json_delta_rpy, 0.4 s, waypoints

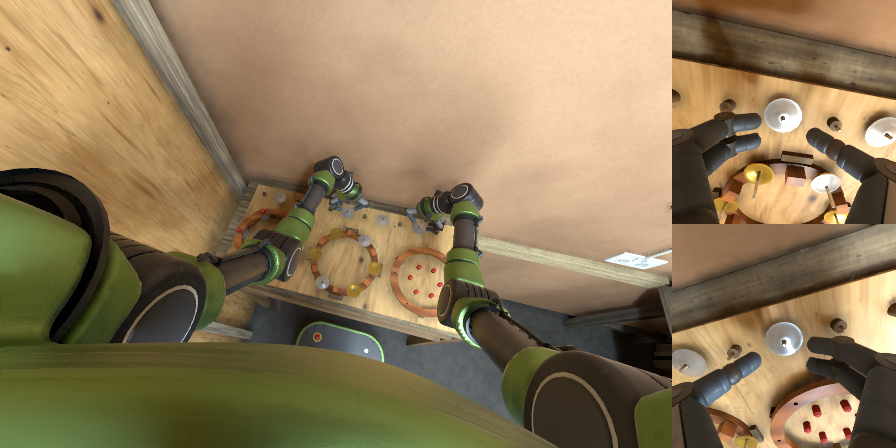R 594 -185 54, -1 0 -100, -18 -98 0, 44, tips 0 -31 129, 12 30 131, -12 29 130. L 595 93 53, -1 0 -100, 9 -100 0, 44, tips 0 31 129, 12 -30 130, -12 -30 131. Base. Camera 95 15 941, 43 11 -90, 24 -97 0

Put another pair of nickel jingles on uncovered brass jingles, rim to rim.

{"right": {"position": {"x": 0.2, "y": 0.5, "z": -32.3}, "rotation": {"roll": 0.0, "pitch": -0.1, "yaw": 0.0}, "thumb": {"thumb_x": 0.0, "thumb_y": 0.5, "thumb_z": 0.0}, "index": {"index_x": 0.0, "index_y": -0.3, "index_z": -0.4}, "middle": {"middle_x": 0.0, "middle_y": -0.8, "middle_z": -0.1}}, "left": {"position": {"x": -0.4, "y": 0.7, "z": -32.4}, "rotation": {"roll": 0.0, "pitch": -0.1, "yaw": 0.0}, "thumb": {"thumb_x": 0.0, "thumb_y": -0.2, "thumb_z": 0.0}, "index": {"index_x": 0.0, "index_y": 0.8, "index_z": -0.1}, "middle": {"middle_x": 0.0, "middle_y": 0.5, "middle_z": -0.1}}, "base": {"forward": -0.1, "left": 0.0, "turn_left": 0.0}}
